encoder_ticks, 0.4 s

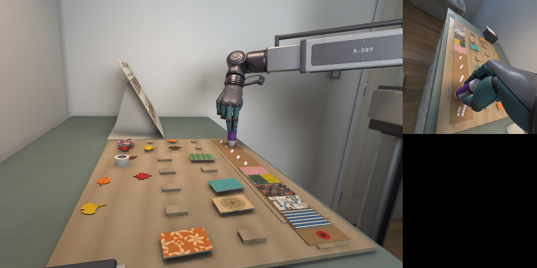R joints 43 82 79 37 -88 -99, 508 -280 933, -1 1 -100, 61 79 0, 19, tips 15 28 121, 23 62 123, 6 61 123, -8 29 64, -17 31 56. Torso joints 706. Base. Camera 880 365 1100, -37 -89 -26, -93 36 5
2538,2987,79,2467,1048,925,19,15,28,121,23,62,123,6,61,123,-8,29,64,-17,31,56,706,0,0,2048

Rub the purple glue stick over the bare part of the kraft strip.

2517,2985,78,2470,1060,940,4,16,46,115,22,52,120,5,52,119,-8,29,63,-17,31,58,706,0,0,2048
